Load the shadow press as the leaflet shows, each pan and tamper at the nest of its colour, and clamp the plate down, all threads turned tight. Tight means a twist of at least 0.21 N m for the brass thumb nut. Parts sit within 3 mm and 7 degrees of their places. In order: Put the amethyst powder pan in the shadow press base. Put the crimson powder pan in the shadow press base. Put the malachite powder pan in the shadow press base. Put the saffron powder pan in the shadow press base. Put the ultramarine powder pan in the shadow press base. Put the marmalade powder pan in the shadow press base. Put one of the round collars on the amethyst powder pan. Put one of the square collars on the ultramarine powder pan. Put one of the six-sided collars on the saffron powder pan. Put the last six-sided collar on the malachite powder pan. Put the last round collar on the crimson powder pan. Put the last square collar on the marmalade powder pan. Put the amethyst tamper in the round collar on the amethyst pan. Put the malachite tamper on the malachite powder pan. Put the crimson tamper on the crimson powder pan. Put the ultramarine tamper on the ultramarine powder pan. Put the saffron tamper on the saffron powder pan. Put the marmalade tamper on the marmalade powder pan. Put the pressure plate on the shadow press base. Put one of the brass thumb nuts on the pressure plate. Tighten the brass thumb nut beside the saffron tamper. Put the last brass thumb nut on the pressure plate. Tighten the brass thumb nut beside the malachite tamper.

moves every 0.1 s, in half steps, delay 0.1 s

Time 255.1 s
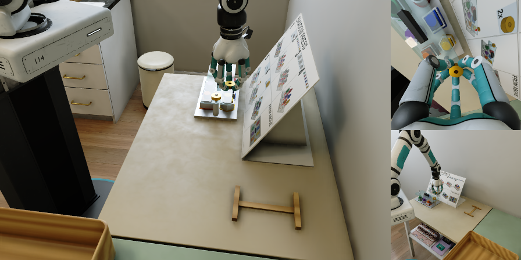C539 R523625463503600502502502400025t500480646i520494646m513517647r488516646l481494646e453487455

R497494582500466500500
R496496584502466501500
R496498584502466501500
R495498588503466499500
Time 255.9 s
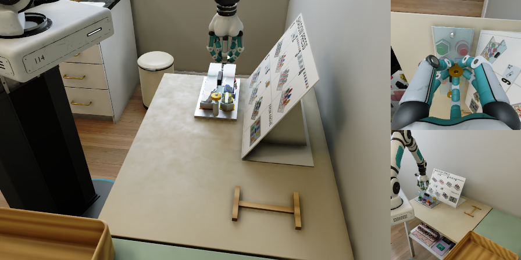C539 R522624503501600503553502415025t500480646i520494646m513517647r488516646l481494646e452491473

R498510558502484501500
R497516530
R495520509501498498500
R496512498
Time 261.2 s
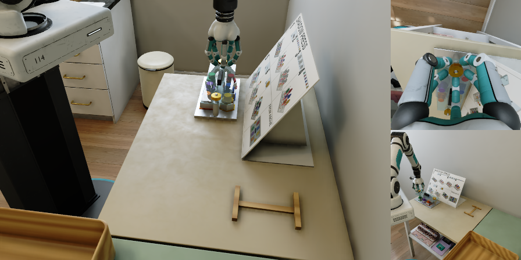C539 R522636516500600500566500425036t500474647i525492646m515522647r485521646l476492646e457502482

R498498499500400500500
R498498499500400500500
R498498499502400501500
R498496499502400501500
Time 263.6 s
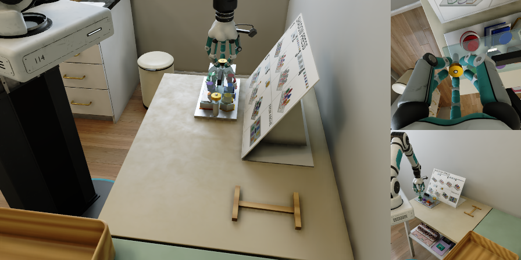C539 R522636516500600500403500477036t500474647i525492646m515522647r485521646l475492646e456502482

R496498498501500498500t500504500i497501500m497496500r502497500l503501500
R498498499501508498500t500508500i494502500m495493500r504494500l507502500
R497498501501544498500t500506500i491503500m497495500r506492500l510503500
R497498501502582501500t500500499i496502500m496495499r503496500l505501500
R496498498502598501500t500504498i499501499m497497498r501499499l502500499
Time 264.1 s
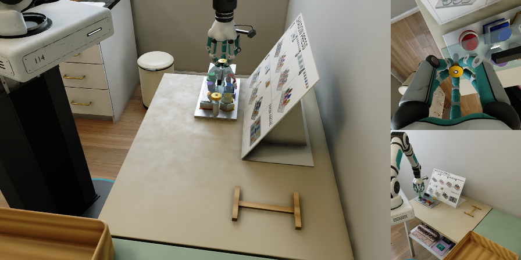C539 R522635516501600500400501501027t500478648i521493647m513518648r488517648l480494648e456501482

R496500498500602500500t500508496i494503496m494493495r503495496l506501496
R496498498500602500500t500511496i490504494m492490494r506491494l511503494
R498498499500602500500t500512495i488505494m491488493r507489493l514503493
R498496499500602500500t500511495
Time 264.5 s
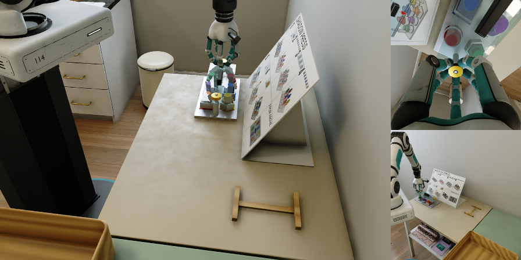C539 R522636516501600501430500571025t500479647i520493646m512517647r488517647l480494647e456501482

R496496500500602500500
R496496500500602500500
R496496500502602501500
R496496498502602501500
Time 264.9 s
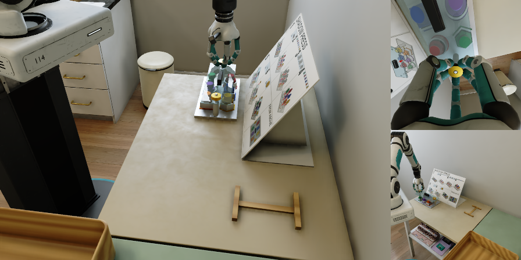C539 R522636516501600500501500600025t500479647i519493646m512517647r488516646l480494647e456501482

R496496498500602500500
R496496500499602502500
R496496500502602501500
R496496498502602501500
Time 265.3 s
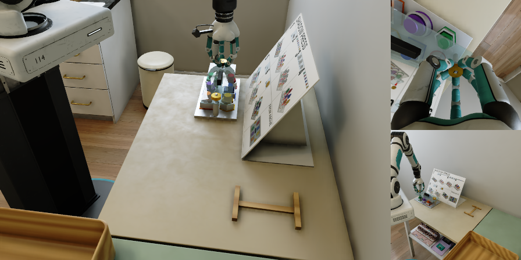C539 R522636516500600500571500570025t500480647i519494646m512517647r488517647l480495647e456501482

R496496498500602500500
R496496500500604500500l514501493
R496496500500604500500
R496496498502602501500
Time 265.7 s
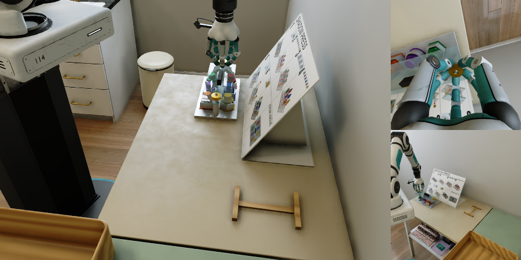C539 R522636516500600500600500498025t500480647i520494646m512517647r488517647l480495647e456502482

R496496500502602501500
R496496500500602500500
R496496500500602500500
R496496500500602500500
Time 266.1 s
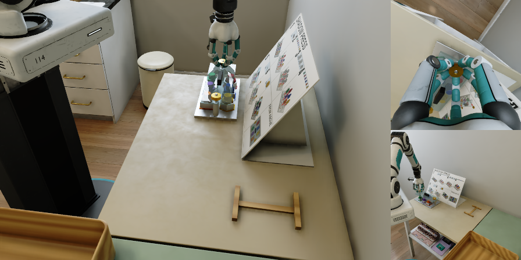C539 R522636516500600500569500428025t500480647i520494646m512517647r488517646l480495646e456502482

R496496500500602500500
R496496500500602500500
R496496500500602500500
R496496500500602500500
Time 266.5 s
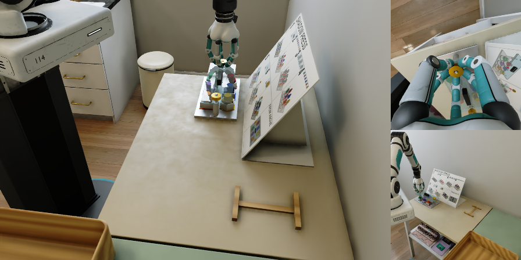C539 R522636516500600500508500400025t500480647i520493647m512517647r488517646l480495646e456502482

R496496500502602501500
R496496500502602501500
R496496498500574500500
R496496500500532500500
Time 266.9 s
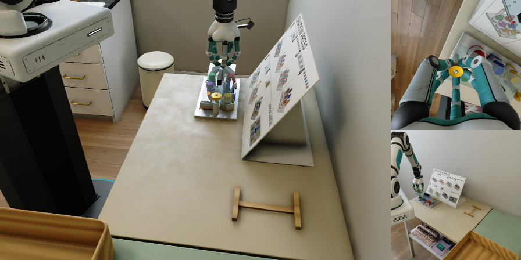C539 R522636516500600501430501429025t500479647i520493647m512517647r488517646l480494646e456502482

hold
R497496501500500500500i488505493m491488492r505489494l513500493
hold
Rt500509496i489505494m492489493r505490495l513500494
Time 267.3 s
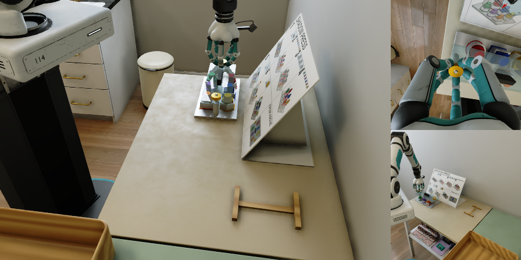C539 R522636516500600500424500434025t500479647i520493646m512517647r488516646l480494646e456502482

R496494500t500505498i495502498m496494497r503495498l506501498
Rt500500499i500500501m501500500r501500500l500501500
R497494501498490499500t500500499i501500500r500501500
R497494501498478499500t500500499m500501500l499500500
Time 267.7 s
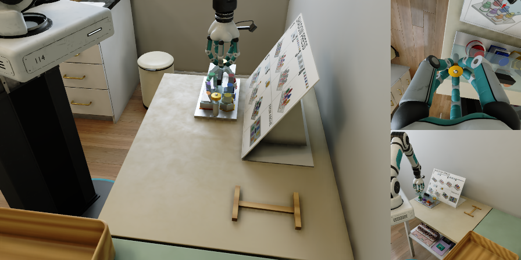C539 R522636516500600500424500434026t500478647i521493647m513517647r488517647l480494647e456501482

R497496501500452500500t500499500i501500499m500501500r500501499
R498496499500422500500i501499499m501501499r499502499l498499499
R498496499500404500500t500496500i503498499m503503499r497504499l496499499
R498498499500400500500i503498500l497499500
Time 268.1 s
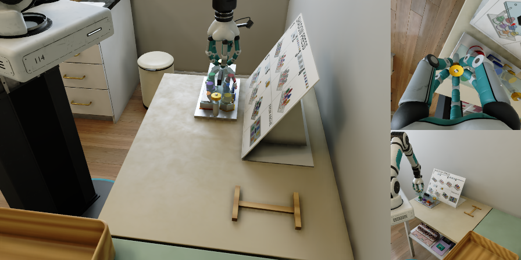C539 R522635516500600500453500412030t500477647i523493647m513519648r487518646l479494647e456501482

R498498499500400500500i502499500m502502500r499502500
R498498499500400500500m501501500r500501501
R496498498500400500500r500500501
R496498498500400500500t500501500i500501500
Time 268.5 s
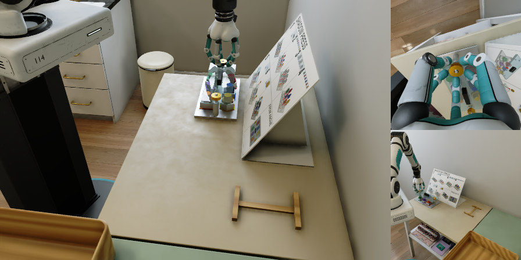C539 R522635516500600500538500407037t500473647i525491646m516521647r485521646l476493647e456501482

R498496499500400500500m499500500l500499500
R498496499500400500500
R498498499500400500500
R497498501499400502500
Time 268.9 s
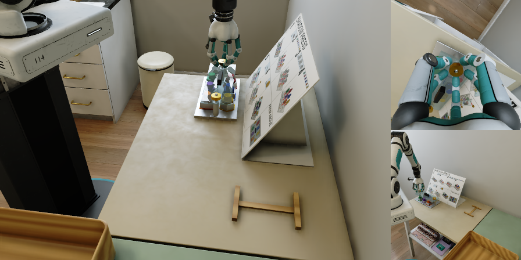C539 R522635516500600500592500460036t500474647i525492646m515522647r485521647l476492647e456501482

R497498501499402502500
R498498499500402500500
R496498498500400500500
R496498498500400500500
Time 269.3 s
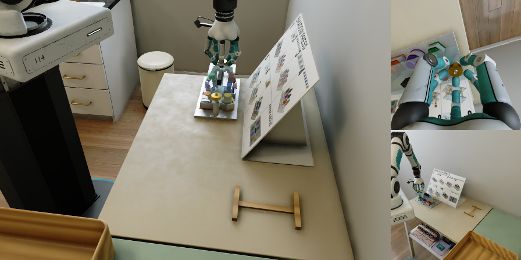C539 R522635516500600500594500535036t500474647i525492646m515522647r485521647l476492647e456502482

R498498499500400500500
R498498499500400500500
R496498500500400500500
R496498500500400500500
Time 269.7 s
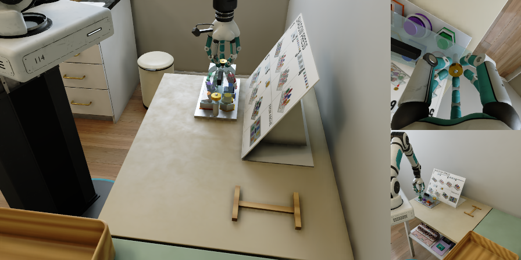C539 R522635516500600500543500590036t500474647i525492646m515522647r485521647l476492647e456502482

R498496499500400500500
R498496499500400500500
R498498499500400500500
R498498499500400500500
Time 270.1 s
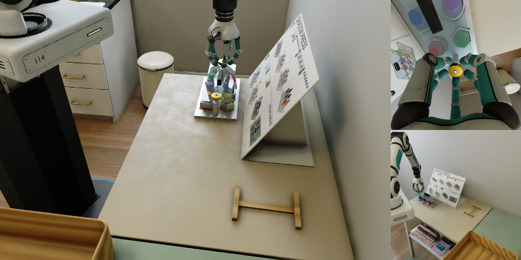C539 R522635516500600500467500594036t500474647i525492646m515522647r485521647l476492647e456502482

R498498499500400500500
R496498500500400500500
R496498500500400500500
R498496499500400500500
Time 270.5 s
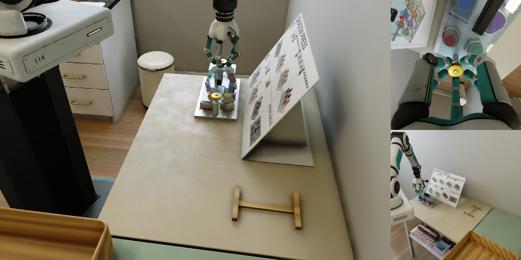C539 R522635516500600500415500553036t500474647i525492646m515522647r485521647l476492647e456502482

R498496499500402500500
R498498499500414500500
R496498498500452500500
R496498498501486498500
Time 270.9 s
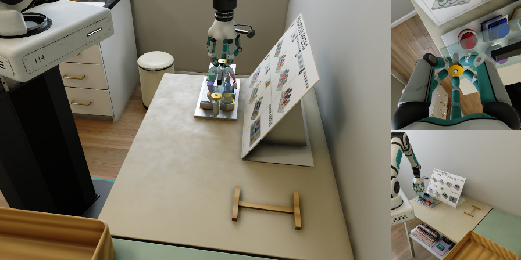C539 R522635516500600499402500479036t500474647i525492646m515522647r485521647l476492647e456502482

hold
R498498499500500500500
hold
hold
